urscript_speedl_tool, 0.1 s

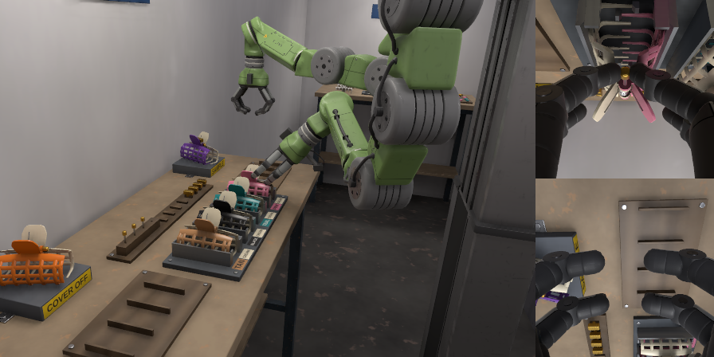R -36 301 1395, 0 100 0, 97 0 -26, 26, tips 18 -21 131, 18 21 131, -18 20 130, -18 -20 130. L 10 392 1082, -65 74 18, -27 0 -96, 4, tips 19 10 147, 18 -10 147, -18 -40 147, -18 41 147. Base. Camera 1333, 2 35 94, 100 -4 0

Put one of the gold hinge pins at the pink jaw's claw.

speedl(in_tool([0.000, 0.000, 0.000, 0.00, 0.00, 0.00]), a=5) # right
rq_move(203) # right
set_thumb([0.000, 0.000, 0.000]) # right
set_index([0.000, 0.000, 0.000]) # right
set_middle([0.000, 0.000, 0.000]) # right
set_ring([0.000, 0.000, 0.000]) # right
speedl(in_tool([-0.010, -0.001, 0.015, 0.00, 0.00, 0.00]), a=5) # left
rq_move(255) # left
set_thumb([0.000, 0.000, 0.000]) # left
set_index([0.000, 0.000, 0.000]) # left
set_middle([0.000, 0.000, 0.000]) # left
set_ring([0.000, 0.000, 0.000]) # left
set_base([0.000, 0.000, 0.00])
